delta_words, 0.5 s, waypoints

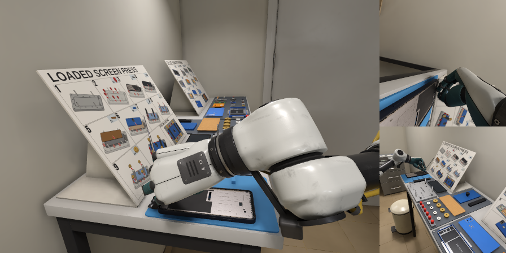R -56 214 305, -38 59 71, -88 0 -48, 0, tips 15 41 124, 24 52 125, 6 52 124, -10 43 56, -22 42 51. Base. Camera 240, -2 31 95, 100 6 0

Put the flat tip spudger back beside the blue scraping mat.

R right 1 up 8 away 6 ccw 16t503515494i499495498m499491495r500500500l500500501
